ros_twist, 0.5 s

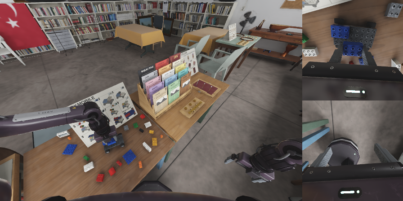R 236 -451 104, -1 0 -100, -63 -77 0, 110. L 394 251 87, 0 0 -100, 41 -91 0, 46. Base. Head 0 46. Camera 134 -1 717, 70 0 -72, 0 -100 0

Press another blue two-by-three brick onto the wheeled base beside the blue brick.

right_twist: {linear: {x: 0.000, y: 0.000, z: 0.000}, angular: {x: 0.00, y: 0.00, z: 0.00}}
right_gripper: {position: 0.110}
left_twist: {linear: {x: -0.031, y: 0.066, z: -0.018}, angular: {x: 0.00, y: -0.01, z: -0.01}}
left_gripper: {position: 0.037}
cmd_vel: {linear: {x: 0.000, y: 0.000}, angular: {z: 0.000}}
head: {pan: 0.00, tilt: 0.00}
